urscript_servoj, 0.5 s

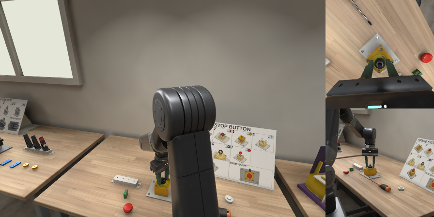R joints -46 30 92 0 58 -19, 422 281 75, 0 0 -100, -91 42 0, 37. Torso joints 416. Base. Camera -85 42 639, 85 40 -34, 43 -90 0
servoj([-0.8028, 0.5302, 1.5995, -0.0015, 1.0155, -0.3303])
rq_move(170)
set_torso([0.416])
set_base([0.000, 0.000, 0.0000])

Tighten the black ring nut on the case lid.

servoj([-0.8052, 0.5293, 1.6018, -0.0060, 1.0131, -1.4501])
set_base([0.000, 0.000, -0.0001])
